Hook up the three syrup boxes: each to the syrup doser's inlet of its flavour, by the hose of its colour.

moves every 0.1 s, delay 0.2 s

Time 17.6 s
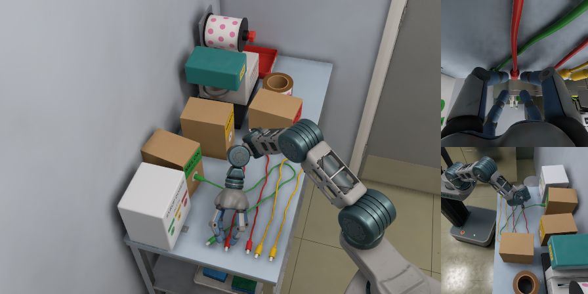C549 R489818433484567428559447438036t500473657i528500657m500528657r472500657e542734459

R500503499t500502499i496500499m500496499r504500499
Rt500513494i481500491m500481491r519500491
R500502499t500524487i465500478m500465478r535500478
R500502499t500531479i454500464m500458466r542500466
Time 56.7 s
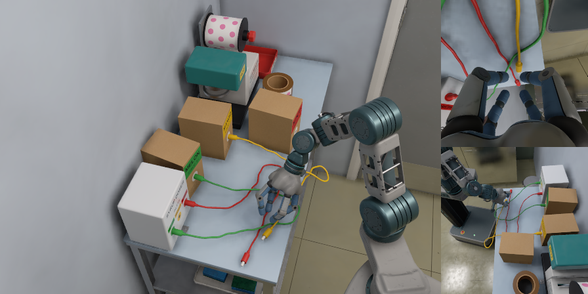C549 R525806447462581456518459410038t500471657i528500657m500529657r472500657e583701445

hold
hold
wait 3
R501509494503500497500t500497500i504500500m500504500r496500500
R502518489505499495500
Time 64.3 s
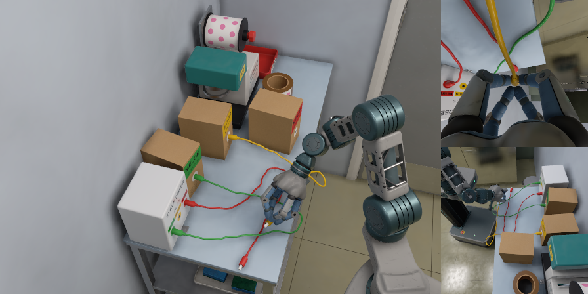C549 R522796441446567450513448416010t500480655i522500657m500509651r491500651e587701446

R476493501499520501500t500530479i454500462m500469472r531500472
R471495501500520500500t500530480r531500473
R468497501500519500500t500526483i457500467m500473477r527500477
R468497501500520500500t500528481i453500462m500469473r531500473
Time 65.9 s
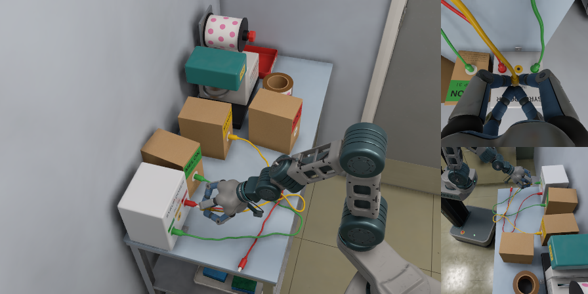C549 R471789445429567523433447448008t500482654i522500657m500508651r492500651e567695416

R489504496t500520489i462501474m500479484r521500484
R497502499t500515493i469501482m500486491r514500491
R500500500t500511496i475501487m500491495r509500495
Rt500512495i475501486
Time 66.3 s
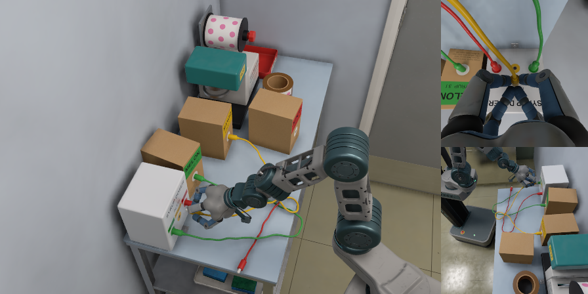C549 R465791444429567524433447448009t500481655i522500657m500509651r491500651e560696415

Ri474501486m500490494
hold
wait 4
R499509501500501500500
R497518501500501499500
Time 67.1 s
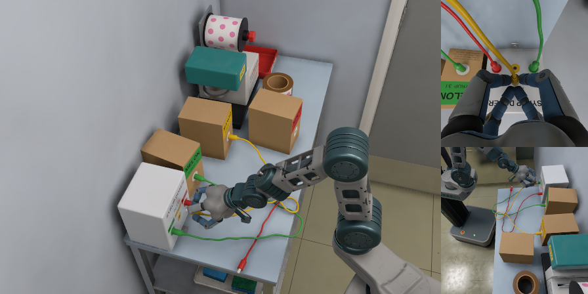C549 R465791444429567524433447448010t500480656i522500657m500510652r491500652e560696415

R495524501499501499500
R495524502499502499500i474501486
R494519502i474501486
R493513502i474501486
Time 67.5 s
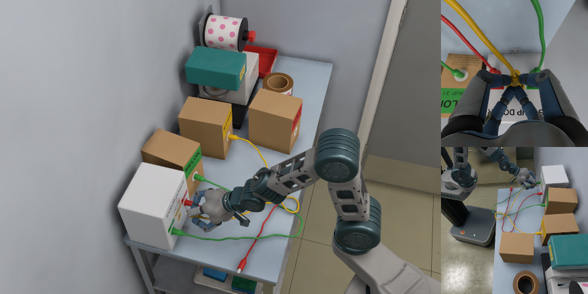C549 R464798444430567525431448450010t500480656i522500657m500510652r491500652e552699416

R492506503i474501486
R491502503i474501486
R491500502i474501486
R491499502i474501486
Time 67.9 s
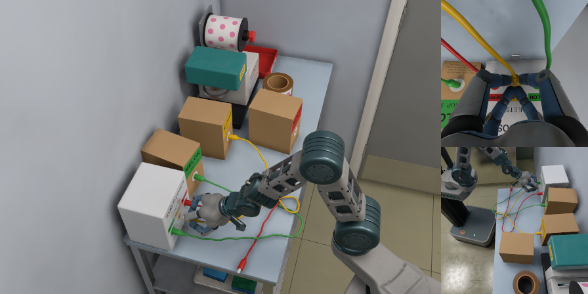C549 R461803446431568525431448451010t500480656i522500657m500510652r491500652e547701417

R491500503i474501486
R491500503i474501486
R494499502t500515493i472501484m500487492r513500492
Rt500518490i467501479m500483488r517500488
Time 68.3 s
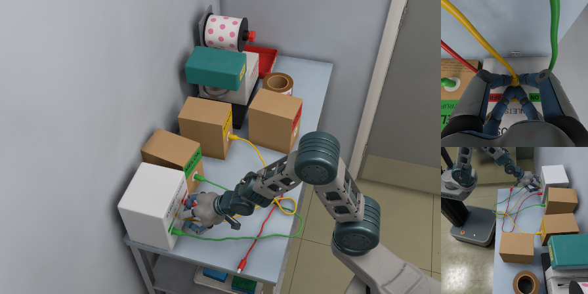C549 R457804447431568525430448451010t500480656i522500657m500510652r491500652e544702418

Rt500521488i463501475m500479484r521500484
Rt500524485i459501470m500475480r525500480
R497499501t500528482i454501463m500470474r530500474
R493499502t500529481i452501460m500469472r531500472
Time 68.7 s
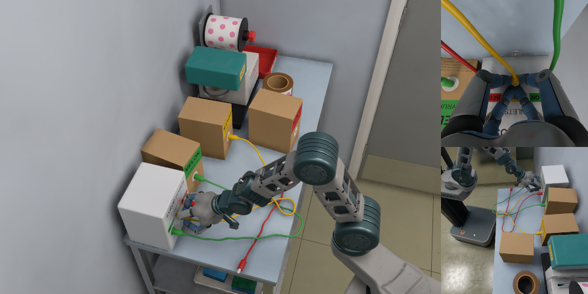C549 R457803447431568525430448451009t500481655i522500657m500509651r491500651e544702418

R489499503i453501461r531500473
R486499504i453501461m500469473
R484499505t500528482i453501461
R487499504t500529481i453500462
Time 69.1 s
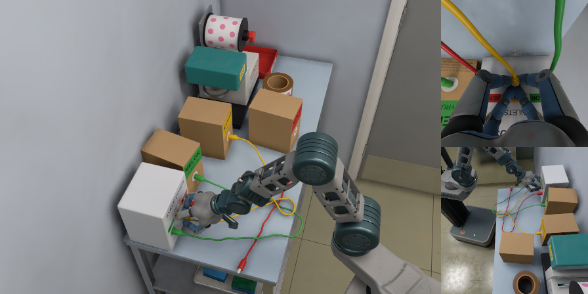C549 R456803447432569525430449451007t500482655i522500657m500508651r492500651e543703418

R488498503
R493498502
R497498501
R498498501
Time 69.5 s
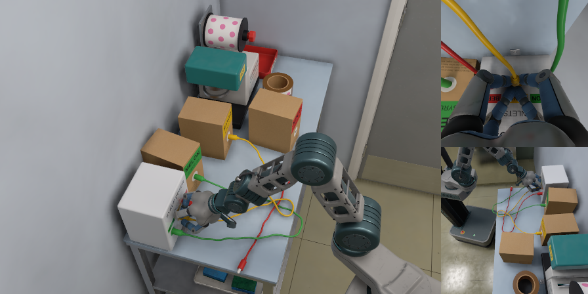C549 R455804448433570525429449451007t500482654i522500657m500508651r492500651e543703418

hold
hold
R500498500
R502498499
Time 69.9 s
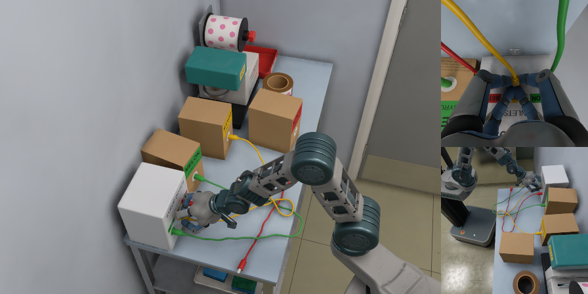C549 R455804447432569525430448451007t500482654i522500657m500508651r492500651e543703418

hold
hold
hold
R501499500t500522487i462500474m500476481r524500481
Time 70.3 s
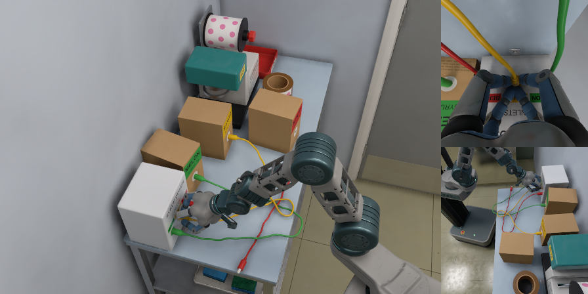C549 R455803447431568525431448450007t500482655i522500657m500508651r492500651e543703418

R500500500t500508496i486500493m500491494r509500494
Rt500499500i501500500m500501500r499500500
R501500500t500497500i503500500m500503500r497500500
Rt500496500i504500500m500504500r496500500
R502501499t500491501i506500500m500512503r488500503
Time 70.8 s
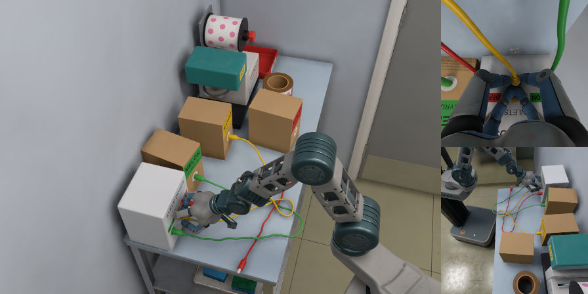C549 R455803447431568525431448450013t500479655i525500658m500511652r489500652e543703418

R504501499t500489502i506500500m500514505r486500505
R507499498t500495502i501500500
R514495496t500501501m500510504r492500503
R522489494
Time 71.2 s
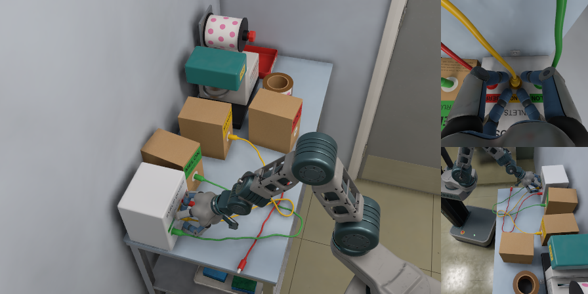C549 R457803447431568525431448450034t500469657i531500658m500523655r477500655e544702418

R527478492500499499500m500503501
R527471491500496499500r498500501
R522480491501490498500t500499500
R518495491501485498500
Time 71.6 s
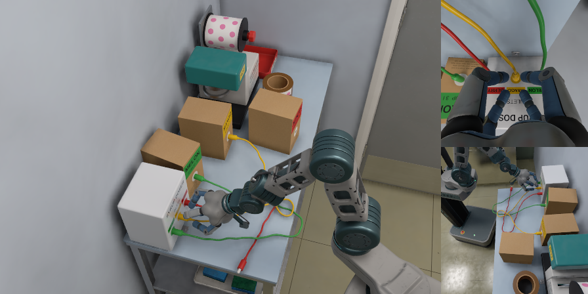C549 R467795443431568524431448449037t500472657i529500657m500528657r473500657e558697415

R517504490501482497500
R519505489500481497500
R517504490500480497500
R514504492501480498500
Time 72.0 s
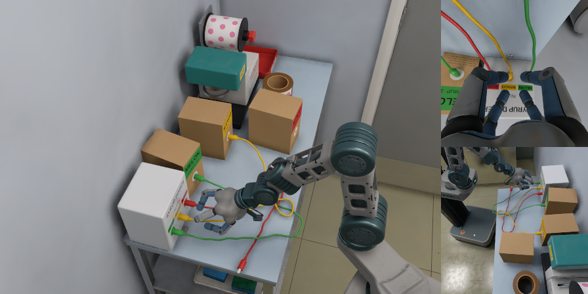C549 R476795438430571506446452431038t500471657i529500657m500528657r472500657e567696420

R513503493501481498500
R514503491501481497500
R515503491501481497500
R515504491500481497500
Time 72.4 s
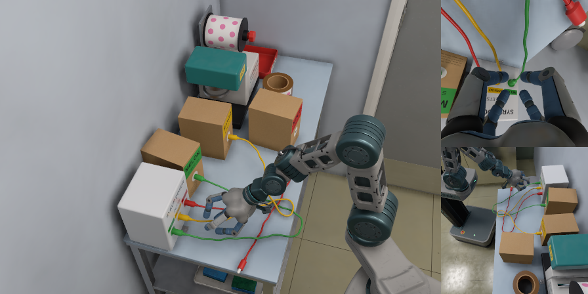C549 R481796434432573490463455419038t500471657i529500657m500528657r472500657e571697426

R515503491500481498500
R516504491500481498500
R516504490501481497500
R514504491501481497500
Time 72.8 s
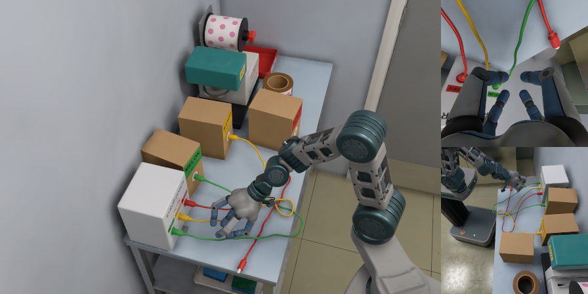C549 R488798430440576473485456411038t500471657i529500657m500528657r472500657e572698431

R513504491501481497500
R512505493501481497500
R514507491501481497500
R516510489501482497500
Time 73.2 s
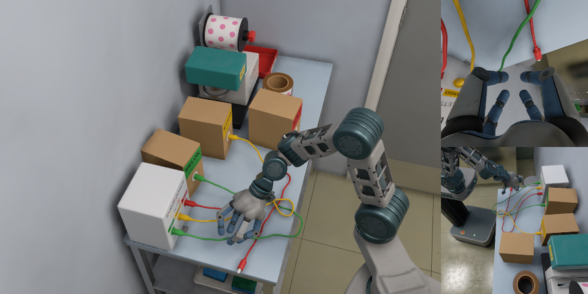C549 R494800425453578459508458410038t500471657i529500657m500528657r472500657e570700435

R516511488500482498500
R514512490500483498500
R511510493501487498500
R507506495501492498500
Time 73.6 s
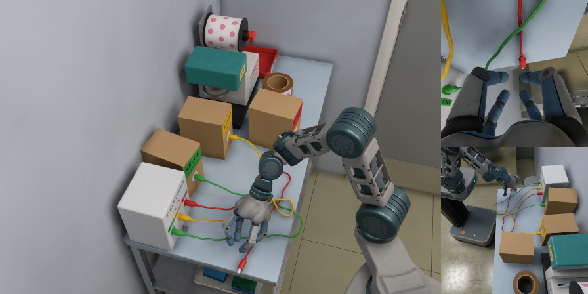C549 R501804421468580450530458414038t500471657i529500657m500528657r472500657e567703438

R504503497500496499500
hold
hold
hold
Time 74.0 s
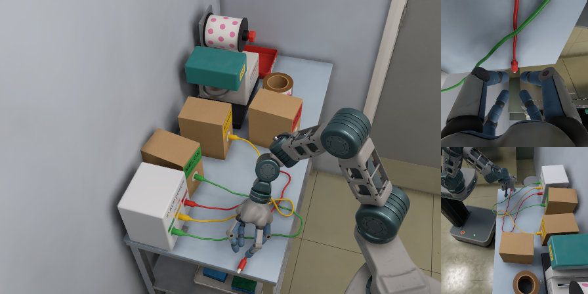C549 R503806419473581448537458417038t500471657i529500657m500528657r472500657e565704438

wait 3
R498504498497500501500
R497509495494500503500
R496514492490500505500
R495517490489499506500
